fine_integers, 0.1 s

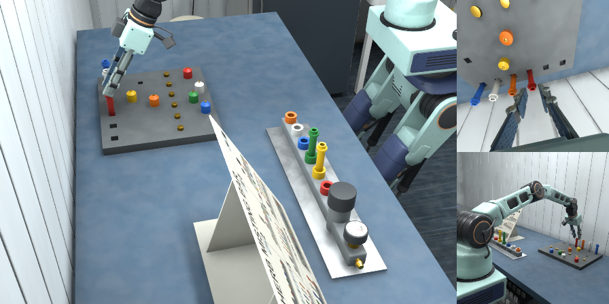R 849 102 111, 50 1 -87, -2 100 0, 30. Base. Camera 794 1314 834, -15 -77 -62, -98 20 -1
84945,10248,11059,-198,26208,66,2957,0,0,0

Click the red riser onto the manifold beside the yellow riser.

85157,10244,10831,-198,26170,77,2960,-10,20,1
